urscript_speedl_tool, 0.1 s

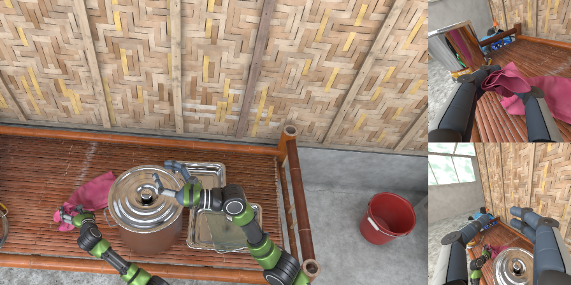R -84 1009 630, -78 -4 62, 62 0 78, 35, tips 0 -27 146, 12 26 147, -12 26 146. L -542 1563 758, -85 24 47, 53 32 79, 0, tips 0 5 144, 12 -6 147, -12 -8 149. Camera 1783, 6 80 60, 100 -7 0

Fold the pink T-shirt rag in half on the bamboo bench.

speedl(in_tool([0.000, 0.000, 0.000, 0.00, 0.00, 0.00]), a=5) # right
rq_move(185) # right
set_thumb([0.000, 0.000, 0.000]) # right
set_index([0.000, 0.000, 0.000]) # right
set_middle([0.000, 0.000, 0.000]) # right
speedl(in_tool([-0.032, 0.015, -0.076, -0.36, 0.07, 0.09]), a=5) # left
rq_move(255) # left
set_thumb([0.000, 0.000, 0.000]) # left
set_index([0.000, 0.000, 0.000]) # left
set_middle([0.000, 0.000, 0.000]) # left
